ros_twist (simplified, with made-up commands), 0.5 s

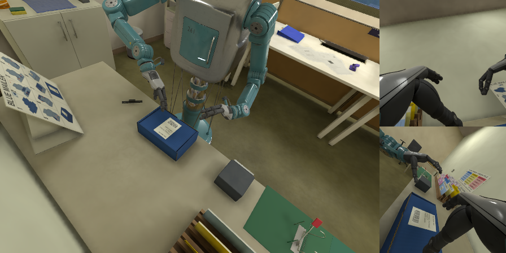R 458 46 174, 15 28 -95, 43 85 31, 96, tips 15 -12 123, 21 104 125, 4 107 125. L 412 244 196, 74 -60 -29, -49 -19 -85, 96, tips 15 12 123, 21 -106 124, 4 -106 126. Base. Camera 901 421 728, -58 -27 -77, -57 81 15

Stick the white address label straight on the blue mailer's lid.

right_twist: {linear: {x: -0.009, y: -0.109, z: 0.044}, angular: {x: 0.00, y: 0.00, z: 0.00}}
right_gripper: {position: 0.096}
right_thumb: {thumb_x: 0.000, thumb_y: 0.000, thumb_z: 0.000}
right_index: {index_x: 0.000, index_y: 0.000, index_z: 0.000}
right_middle: {middle_x: 0.000, middle_y: 0.000, middle_z: 0.000}
left_twist: {linear: {x: 0.000, y: 0.000, z: 0.000}, angular: {x: 0.00, y: 0.00, z: 0.00}}
left_gripper: {position: 0.096}
left_thumb: {thumb_x: 0.000, thumb_y: 0.000, thumb_z: 0.000}
left_index: {index_x: 0.000, index_y: 0.000, index_z: 0.000}
left_middle: {middle_x: 0.000, middle_y: 0.000, middle_z: 0.000}
cmd_vel: {linear: {x: 0.000, y: 0.000}, angular: {z: 0.000}}
